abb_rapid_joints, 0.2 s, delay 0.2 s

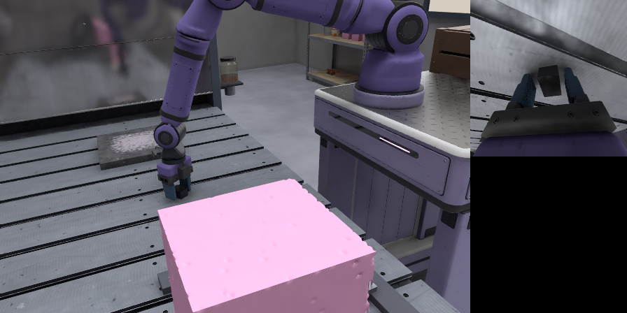R joints 10 69 -7 92 20 20 27, 837 -233 19, 0 0 -100, -85 -53 0, 52. Camera 991 753 579, -30 -86 -42, -93 35 -6
MoveAbsJ [9.8,68.5,-7.1,92.3,19.6,20.2,27.1], vmax, fine, tool0;
g_MoveTo 51.7;

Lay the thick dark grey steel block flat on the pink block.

MoveAbsJ [9.8,68.9,-7.2,92.0,19.5,20.0,27.1], vmax, fine, tool0;
g_MoveTo 11.7;
